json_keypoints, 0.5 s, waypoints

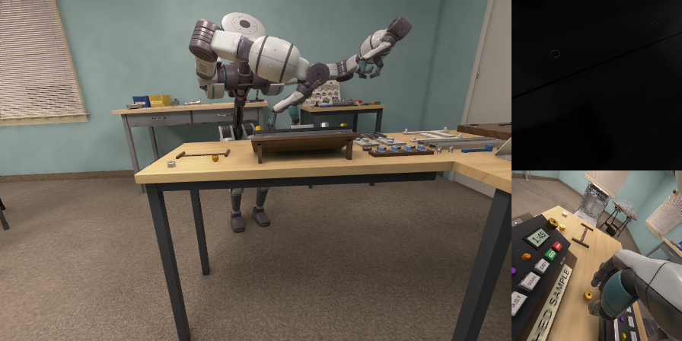R 735 -23 812, -2 -4 -100, -51 -86 4, 31, tips 21 32 153, 34 84 155, 9 83 154. L 521 570 1018, -1 0 -100, 33 94 0, 4, tips 25 -41 134, 26 -75 135, 9 -54 93. Base. Camera 1579 -406 969, -91 28 -31, 31 95 -5
{"right": {"points": [737.1, -18.1, 931.7, 747.5, -0.8, 810.7, 721.6, -44.2, 812.9], "thumb": [21.1, 32.4, 152.8], "index": [34.1, 83.5, 154.8], "middle": [9.1, 83.2, 154.4]}, "left": {"points": [521.9, 569.7, 1138.3, 524.8, 581.2, 1018.3, 517.1, 558.9, 1018.3], "thumb": [24.7, -40.7, 133.7], "index": [26.5, -75.5, 135.4], "middle": [8.7, -53.9, 92.6]}, "base": [0.0, 0.0, 0.000]}

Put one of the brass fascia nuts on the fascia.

{"right": {"points": [743.7, -26.3, 904.5, 754.1, -9.0, 783.5, 728.1, -52.5, 785.6], "thumb": [21.3, 32.5, 152.8], "index": [34.1, 83.4, 154.9], "middle": [9.1, 83.9, 154.4]}, "left": {"points": [522.2, 569.4, 1138.3, 525.0, 581.0, 1018.3, 517.3, 558.7, 1018.3], "thumb": [24.6, -40.5, 133.7], "index": [26.1, -75.5, 135.4], "middle": [8.6, -54.5, 92.4]}, "base": [0.0, 0.1, 0.000]}
